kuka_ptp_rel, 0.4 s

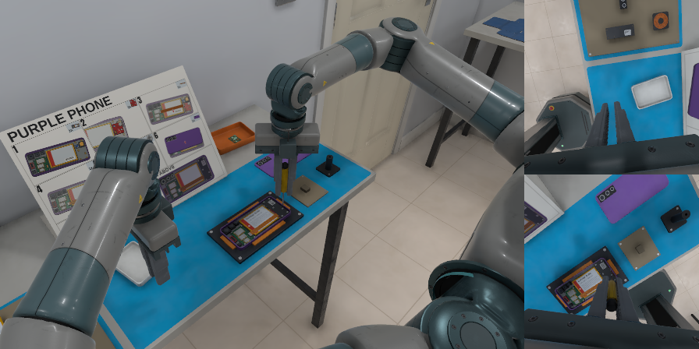R joints 101 13 -89 104 -78 91 -45, 513 40 930, 0 0 -100, -69 -72 0, 14. L joints 101 64 -87 116 -80 100 -39, 513 372 939, 0 0 -100, 100 -2 0, 13. Torso joints 579. Base. Camera 83 537 1545, 53 -53 -66, -70 -71 0

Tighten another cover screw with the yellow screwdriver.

R: PTP_REL {A1 -2.25, A2 -0.25, A3 2.71, A4 -0.14, A5 -1.54, A6 2.62, A7 -48.19}
R: GRIP(0.1)
